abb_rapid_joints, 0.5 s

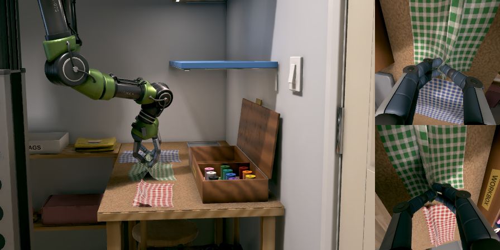R joints -35 5 76 18 -105 37, 375 8 55, 17 -1 -99, 99 -1 17, 0, tips 0 -12 143, 12 -2 145, -12 -1 144. L joints -4 -6 87 2 -112 4, 380 196 55, 16 0 -99, -99 1 -16, 0, tips 0 13 143, 12 1 145, -12 1 144. Torso joints 791. Base. Camera 382 -1587 410, 7 99 -14, 100 -8 -1
T_ROB_R: MoveAbsJ [-35.2,4.6,75.7,17.5,-105.0,36.7], vmax, fine, tool0;
T_ROB_R: g_MoveTo 0.0;
T_ROB_R: Set_thumb [0.0,-11.8,143.0];
T_ROB_R: Set_index [11.5,-1.6,145.2];
T_ROB_R: Set_middle [-11.5,-0.8,144.2];
T_ROB_L: MoveAbsJ [-4.3,-5.6,86.8,2.0,-111.7,3.8], vmax, fine, tool0;
T_ROB_L: g_MoveTo 0.0;
T_ROB_L: Set_thumb [0.0,13.0,143.3];
T_ROB_L: Set_index [11.5,0.6,144.7];
T_ROB_L: Set_middle [-11.5,0.7,144.2];
Set_torso [791.5];
Set_base [0.0,0.0,0.0];

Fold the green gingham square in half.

T_ROB_R: MoveAbsJ [-39.1,-2.0,90.4,7.0,-97.6,39.2], vmax, fine, tool0;
T_ROB_R: Set_thumb [0.0,9.1,132.0];
T_ROB_R: Set_index [11.5,-18.8,134.7];
T_ROB_R: Set_middle [-11.5,-14.8,136.2];
T_ROB_L: MoveAbsJ [-4.8,-14.1,102.1,1.2,-99.6,5.1], vmax, fine, tool0;
T_ROB_L: Set_thumb [0.0,-7.8,132.4];
T_ROB_L: Set_index [11.5,15.6,136.8];
T_ROB_L: Set_middle [-11.5,15.5,135.9];
